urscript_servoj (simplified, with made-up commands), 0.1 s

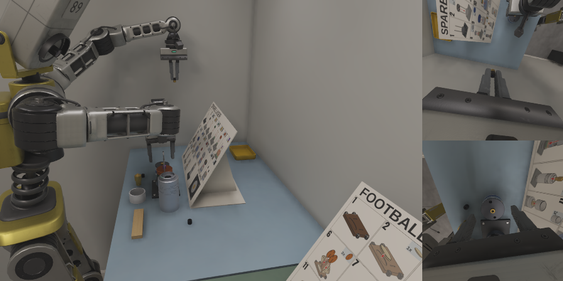R joints 82 -8 -94 70 -96 84 -4, 418 113 939, 0 0 -100, 99 -14 0, 78. L joints 126 26 -122 50 -56 101 -91, 549 262 1233, 0 0 -100, -94 33 0, 10. Torso joints 469. Base. Camera 87 -863 1397, 47 81 -35, 87 -50 1
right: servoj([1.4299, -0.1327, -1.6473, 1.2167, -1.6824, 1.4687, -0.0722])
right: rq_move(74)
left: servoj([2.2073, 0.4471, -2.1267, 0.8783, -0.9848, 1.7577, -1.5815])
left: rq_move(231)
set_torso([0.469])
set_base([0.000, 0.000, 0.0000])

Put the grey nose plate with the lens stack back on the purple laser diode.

right: servoj([1.4241, -0.1335, -1.6515, 1.2134, -1.6865, 1.4631, -0.0733])
left: rq_move(255)
set_base([0.000, 0.000, 0.0001])
